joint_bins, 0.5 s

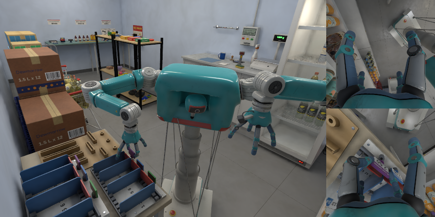R joints 65 61 -65 121 83 -91 16, 380 -237 898, -3 -4 -100, 55 83 -5, 45, tips 0 -28 122, 77 0 121, 0 31 123, -75 0 122. L joints 92 72 -64 116 -70 98 -24, 389 251 1091, 0 0 -100, 0 -100 0, 126, tips 0 73 123, 73 0 123, 0 -73 123, -73 0 123. Torso joints 432. Base. Camera 1020 93 1485, -86 -24 -45, -29 96 3

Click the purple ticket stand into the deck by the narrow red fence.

126 125 125 124 126 129 126 61 128 128 128 128 128 128 128 128 128 128 128 128 128 128 128 128 128 128 128 255 128 128 128 128 128 128 128 128 128 128 128 128 128 128 128 128
